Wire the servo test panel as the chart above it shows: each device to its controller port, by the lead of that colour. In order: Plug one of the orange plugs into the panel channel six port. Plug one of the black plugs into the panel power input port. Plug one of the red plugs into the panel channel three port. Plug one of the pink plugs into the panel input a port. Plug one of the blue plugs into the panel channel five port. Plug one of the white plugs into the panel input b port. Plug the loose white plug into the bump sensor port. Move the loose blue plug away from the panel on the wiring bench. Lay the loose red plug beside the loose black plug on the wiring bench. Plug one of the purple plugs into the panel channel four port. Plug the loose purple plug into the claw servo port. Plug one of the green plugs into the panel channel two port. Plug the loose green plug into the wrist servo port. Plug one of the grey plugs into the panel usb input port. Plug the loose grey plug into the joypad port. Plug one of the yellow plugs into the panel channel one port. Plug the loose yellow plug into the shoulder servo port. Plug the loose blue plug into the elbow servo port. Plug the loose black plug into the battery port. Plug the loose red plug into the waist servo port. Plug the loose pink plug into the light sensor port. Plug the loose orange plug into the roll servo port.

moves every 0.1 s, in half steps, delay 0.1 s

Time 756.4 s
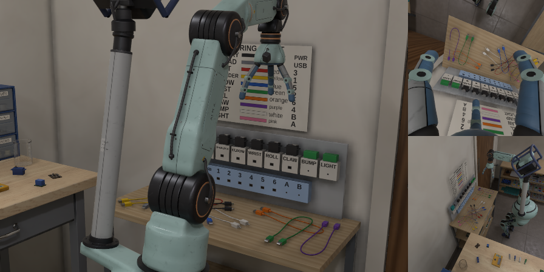C513 R549555611501600500426500567142t500418647i571541647m429541647e508510536

hold
B500501501
B500505503
B501511505
B502516508
B502520510
B502525513
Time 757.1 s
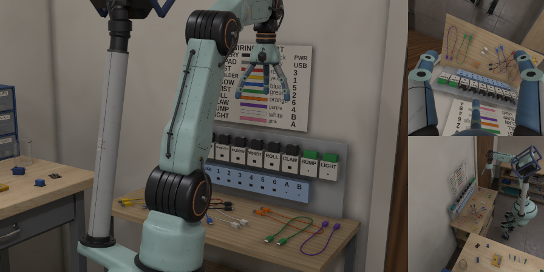C513 R543555616500600500425500566142t500418647i571541647m429541647e503510541

B502528514
B502531516
B502533517
B502535518
B502536518
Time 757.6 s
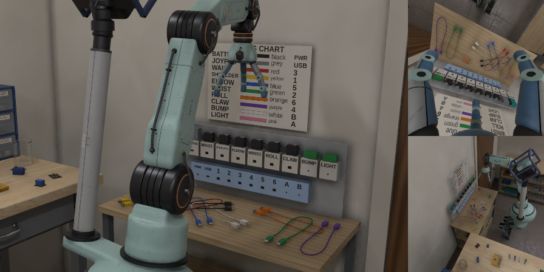C513 R526555630501600500421500561142t500418647i571541647m429541647e490510554

B502536518
B502535518
B503534518
B503533517
B502529515
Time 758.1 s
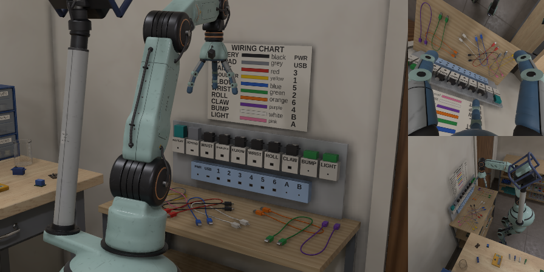C513 R504555646501600500417500556142t500418647i571541647m429541647e474510567

B501526513
B501522511
B501517509
B501512507
B501507504
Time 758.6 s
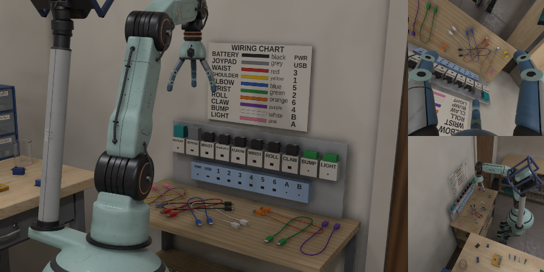C513 R490555655501600500415500552142t500418647i571541647m429541647e465510574

hold
hold
hold
R500504500
R498514501e500514500
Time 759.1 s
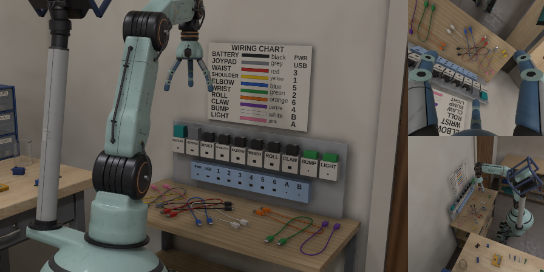C513 R489555656500600500414500552142t500418647i571541647m429541647e463510575

R500526500e500528500
R499534498e501540502
R499540498e500540500
R500550500e500540500
R501550502e500540500
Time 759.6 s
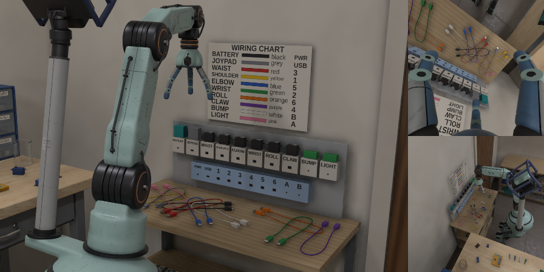C513 R488564656500600500414500552142t500418647i571541647m429541647e463520574

R501546502e500540500
R500544500e501540502
R500542500e503540501
R501542502e503540501
R501542502e503540501
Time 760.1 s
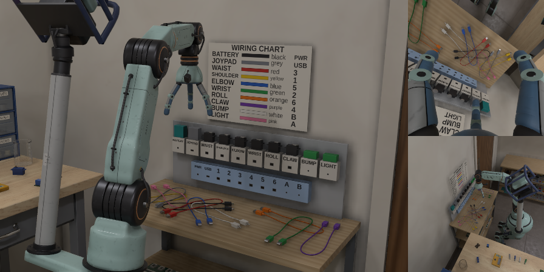C513 R488577656500600500414500552142t500418647i571541647m429541647e464531574

R500538500e503540501
R500540500e503542501
R500544500e503544501
R500542500e503544501
R500542500e504544500
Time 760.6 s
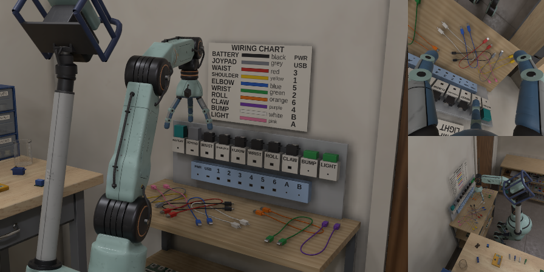C513 R489589656500600500414500552142t500418647i571541647m429541647e464543574

R500540500e504542500
R500540500e504542500
R500540500e504542500
R500536500e504542500
R499528498e504542500
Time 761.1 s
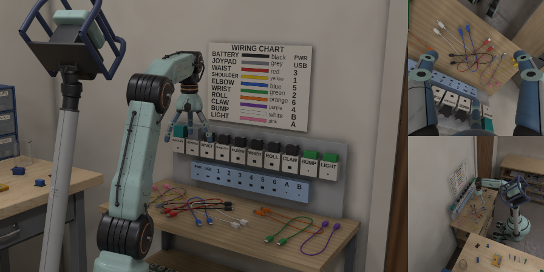C513 R489600656500600500414500552142t500418647i571541647m429541647e465554574

R499516498e503530501
R499506498
hold
hold
hold
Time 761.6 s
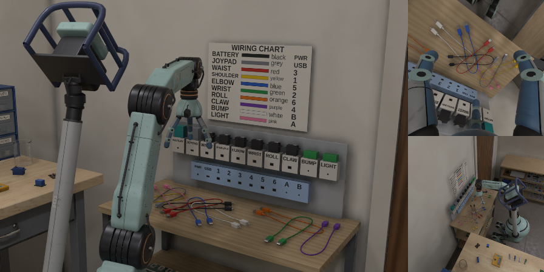C513 R488602656500600501414500552142t500418647i571541647m429541647e466558574

hold
E497500
E478499
E449497
E420496
E407496
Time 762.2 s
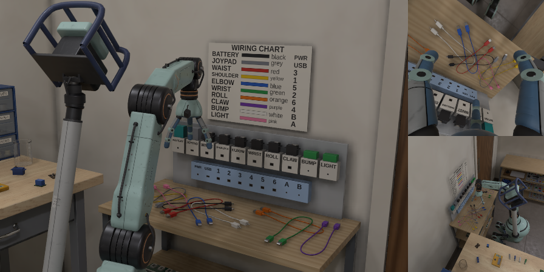C513 R488603656500600500414500552142t500418647i571541647m429541647e466558574

E414496
E442497
hold
hold
hold
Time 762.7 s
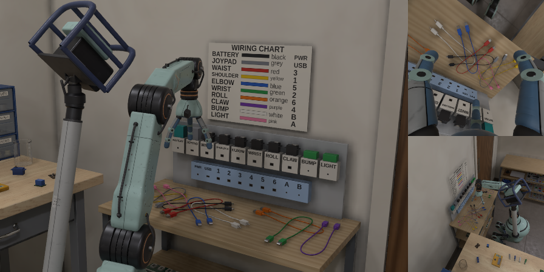C513 R488603656500600500414500552142t500418647i571541647m429541647e466558574

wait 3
Rt500504500i498499499m502499499
Rt500506501i492495502m508495502
Rt500528507i480489506m520489506
Rt500529506i480489505m520489505
Rt500529505i480489504m520489504
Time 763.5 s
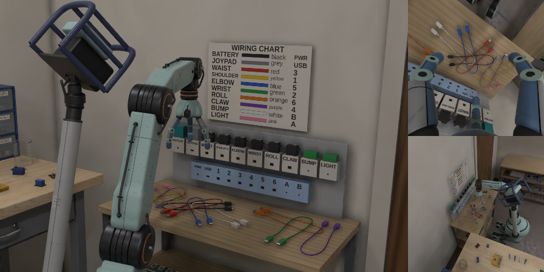C513 R488603656500600500414500552110t500440652i556532651m444532651e466558574

Rt500534498i480488501m520488501
Rt500535494i481489500m519489500
Rt500535489i484491499m516491499
Rt500533484i489493498m511493498
Rt500530480i492495497m508495497
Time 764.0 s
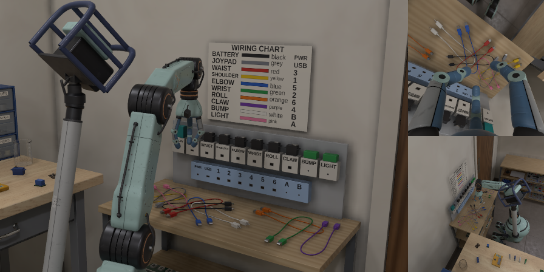C513 R488603656500600500414500552044t500486646i532519652m468519652e466558574

Rt500527477i494497497m506497497
Rt500521479i495497497m505497497
Rt500517481i496498497m504498497
R513506500502502501500t500513481
R530516499503502505500t500507487
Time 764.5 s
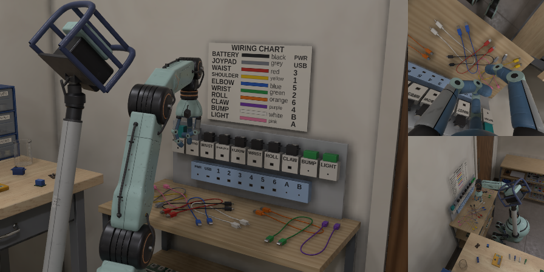C513 R489603656500600501415500552036t500525612i523513647m477513647e466558574

R552534498506504511500
R574548497510506513500t500500496
R588556499511508518500t500499496
R592560500513508519500t500499496
R594562499513508516500t500500496
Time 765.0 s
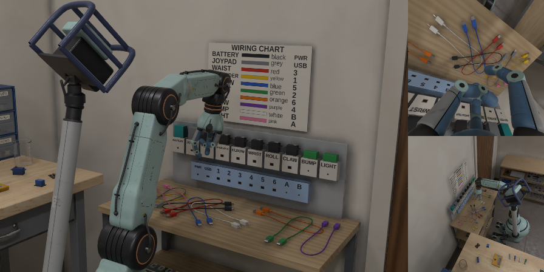C513 R509616656485598510419482556037t500527601i523513646m477513646e471560578

R592562497514508515500t500500498
R592562497514508515500
R595564497514510517500
R592562497514510517500t500500501
R589562498514508515500
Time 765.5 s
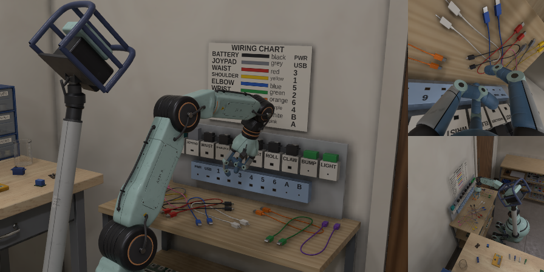C513 R534633656471593523428463559038t500527599i523513646m477513646e487568586

R589564498514508515500t500501502
R584564498514508515500
R567562499512506510500t500501502
R545556499509504505500
R523544498t500500501
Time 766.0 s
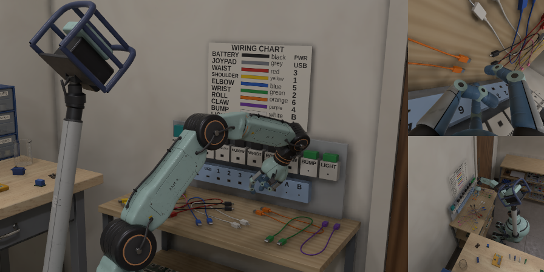C513 R553650657462586535437448558038t500529602i523513646m477513646e505581590

R507528501502502501500
R499512502
hold
hold
hold
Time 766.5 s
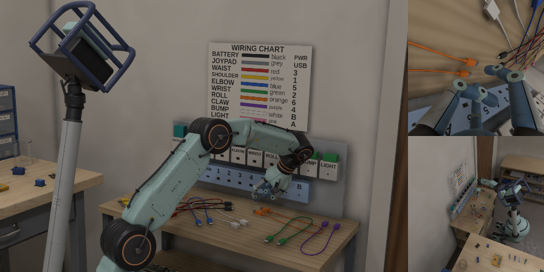C513 R554653657461585536438447558038t500528603i523513646m477513646e506582591

hold
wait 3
R500516500
R500534500
R502546501
R503546500
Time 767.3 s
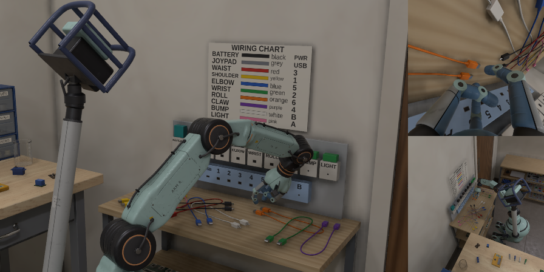C513 R554658657461585536438447558038t500528603i523513646m477513646e507584592

R501536498
R500526500
R500514500
R500506500
hold
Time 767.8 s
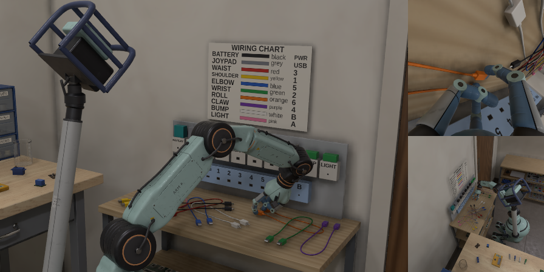C513 R554666657461585536438447558038t500529603i523513646m477514646e508585592

hold
hold
Ri491495500m509494500
Ri486492495m514491495
Ri483490492m517490492
Ri483490491m517490491
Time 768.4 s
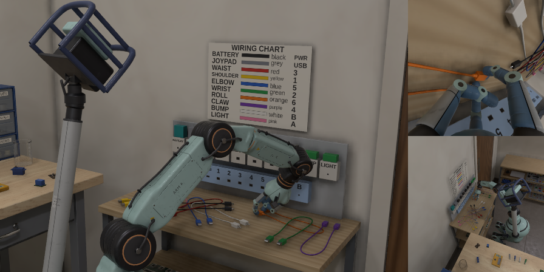C513 R554666657461585536438447558025t500529603i515508645m486508645e508585592

Ri483492490m517492490
Ri482495489m518495489
Rm519498490
Ri482498490m518499490
hold
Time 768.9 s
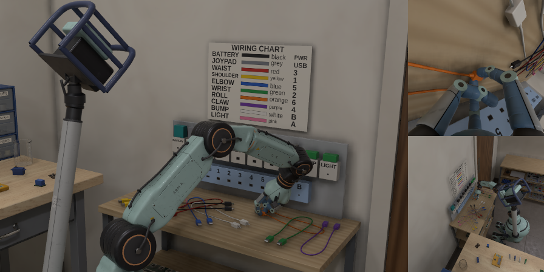C513 R554666657461585536438447558021t500528603i513502642m487502642e508585592

Rt500500499
hold
hold
R500488500498498499500
R500474500498500499500
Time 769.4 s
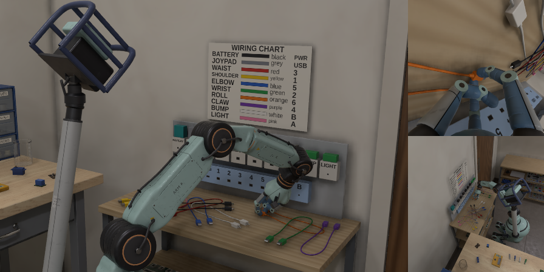C513 R554666657461585535437448558021t500528602i513503642m487502642e508585592

R498452499500506500500
R495432496502512501500
R494410492502522501500
R491402489502532501500
R489398485502538501500
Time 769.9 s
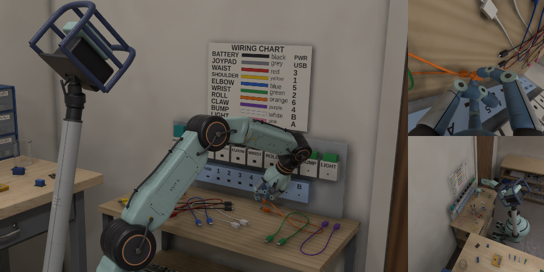C513 R554651656465585539443447563021t500528602i513503642m487502642e503579589

R489398485502540501500
R488396487502540501500
R488396487502540501500
R488396487502542501500
R486394488502542501500
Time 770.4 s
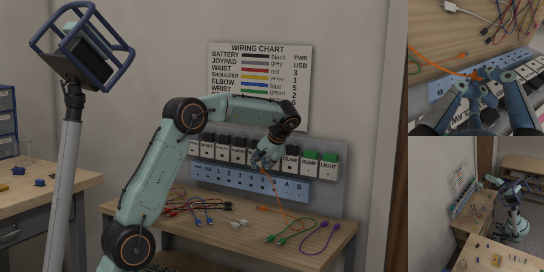C513 R551620652483584552474446580021t500528602i513503642m487502642e484563577

R486396488501540498500
R488396490501540498500
R488398490502540501500
R488396490503540503500
R489398491506534500500
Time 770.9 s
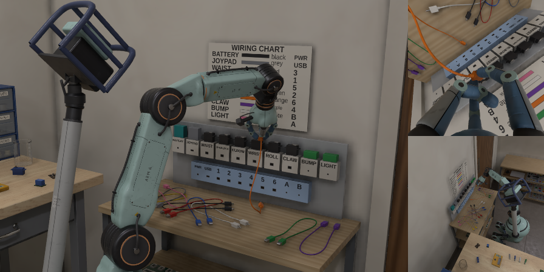C513 R548591649505583556507444583021t500528602i513503642m487502642e472558572

R491392492510526498500
R492392491514514496500
R495390490518506494500
R495394493520502496500
R497400495520500496500
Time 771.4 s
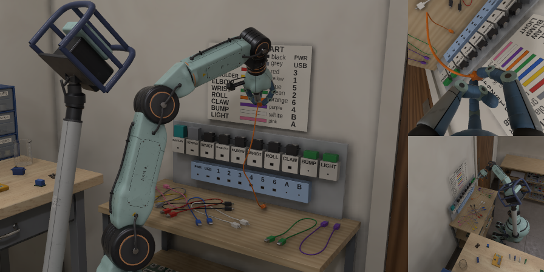C513 R546560646517575563519434573021t500528602i513503642m487502642e471558571

R500412494517498496500
R500422494515498495500
R500432497514498496500
R500440497513498498500
R501456498510500498500
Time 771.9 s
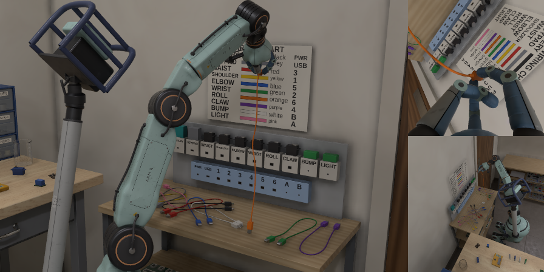C513 R545538645519565573516424563021t500528602i513503642m487502642e483562573

R500472500
R497486500503498500500
R503498500
hold
hold
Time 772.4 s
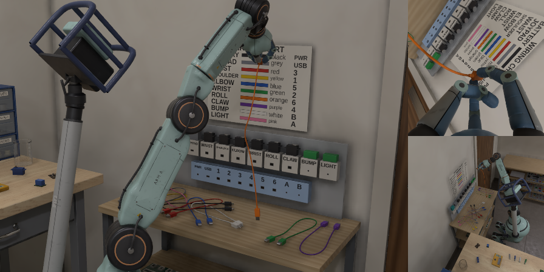C513 R545532645519562576515422560021t500528602i513503642m487502642e491565573

hold
hold
hold
hold
hold
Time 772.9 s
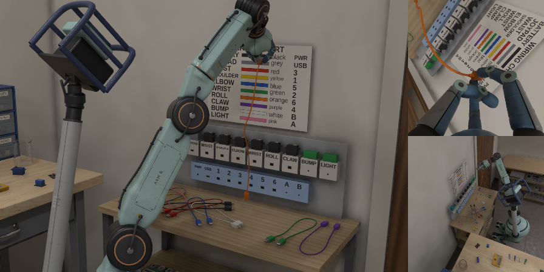C513 R545532645519562576515422560021t500528602i513503642m487502642e491565573

hold
hold
hold
hold
hold
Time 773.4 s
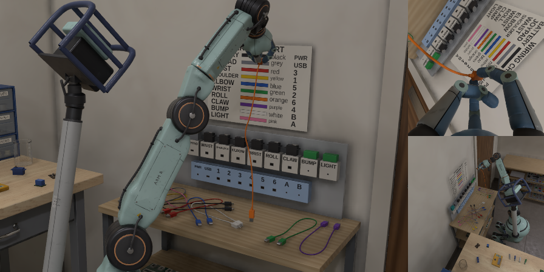C513 R545532645519562576515422560021t500528602i513503642m487502642e491565573

hold
hold
hold
hold
hold
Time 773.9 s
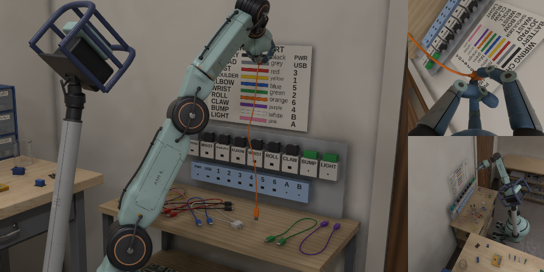C513 R545532645519562576515422560021t500528602i513503642m487502642e491565573

hold
hold
hold
hold
hold
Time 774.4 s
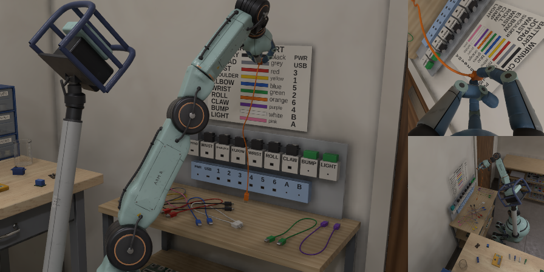C513 R545532645519562576515422560021t500528602i513503642m487502642e491565573

hold
hold
hold
hold
hold
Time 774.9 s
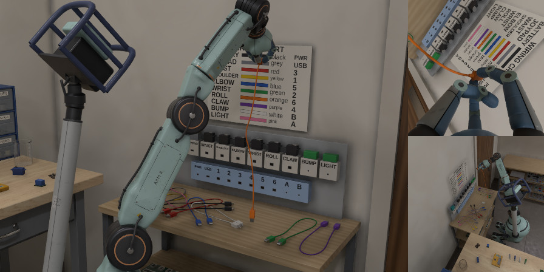C513 R545532645519562576515422560021t500528602i513503642m487502642e491565573

hold
hold
hold
hold
hold
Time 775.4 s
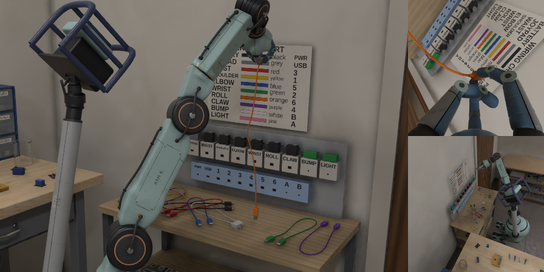C513 R545532645519562576515422560021t500528602i513503642m487502642e491565573

hold
hold
hold
hold
hold
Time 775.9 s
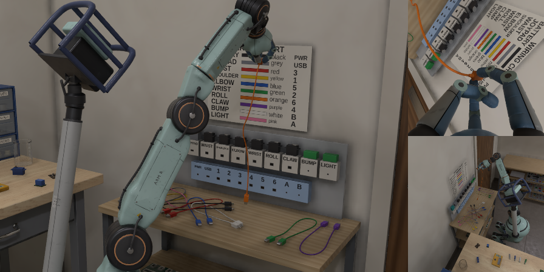C513 R545532645519562576515422560021t500528602i513503642m487502642e491565573

hold
hold
hold
hold
hold
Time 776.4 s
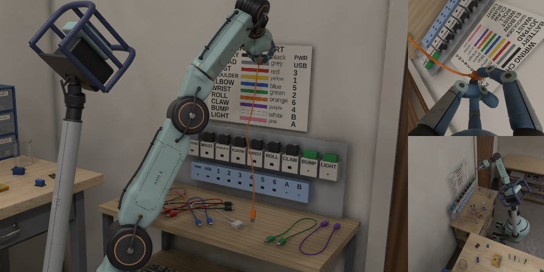C513 R545532645519562576515422560021t500528602i513503642m487502642e491565573

hold
hold
hold
hold
hold
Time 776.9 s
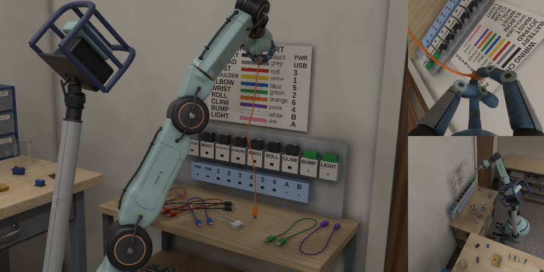C513 R545532645519562576515422560021t500528602i513503642m487502642e491565573

hold
hold
hold
hold
hold
